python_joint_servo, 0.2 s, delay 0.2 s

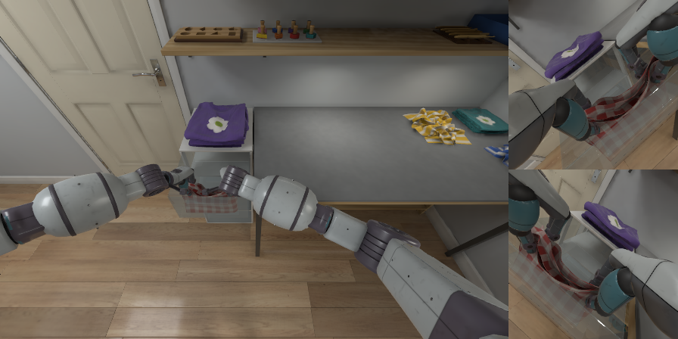R joints 56 18 -68 95 10 -72 58, 674 107 776, 5 1 -100, 98 19 5, 0, tips 23 39 153, 31 60 154, 6 59 154. L joints 60 59 -73 103 31 -43 51, 673 280 775, 4 -1 -100, -98 20 -4, 0, tips 21 -46 154, 30 -66 156, 5 -65 155. Torso joints 522. Base. Head 0 49. Camera 162 0 1493, 66 0 -75, 0 -100 0
right.servo_j([0.977, 0.317, -1.182, 1.661, 0.168, -1.251, 1.014])
right.gripper.move(0.000)
right.move_thumb(0.023, 0.039, 0.153)
right.move_index(0.031, 0.060, 0.154)
right.move_middle(0.006, 0.059, 0.154)
left.servo_j([1.053, 1.021, -1.275, 1.801, 0.533, -0.749, 0.891])
left.gripper.move(0.000)
left.move_thumb(0.021, -0.046, 0.154)
left.move_index(0.030, -0.066, 0.156)
left.move_middle(0.005, -0.065, 0.155)
torso.move(0.522)
base.move(0.000, 0.000, 0.000)
head.move(-0.001, 0.851)

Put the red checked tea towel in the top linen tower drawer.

right.servo_j([0.985, 0.278, -1.181, 1.509, 0.197, -1.153, 0.981])
right.move_thumb(0.026, 0.077, 0.138)
right.move_index(0.028, 0.036, 0.142)
right.move_middle(0.007, 0.047, 0.147)
left.servo_j([1.083, 0.940, -1.320, 1.650, 0.579, -0.700, 0.836])
left.move_thumb(0.026, -0.083, 0.138)
left.move_index(0.028, -0.041, 0.145)
left.move_middle(0.006, -0.053, 0.149)
head.move(-0.003, 0.851)
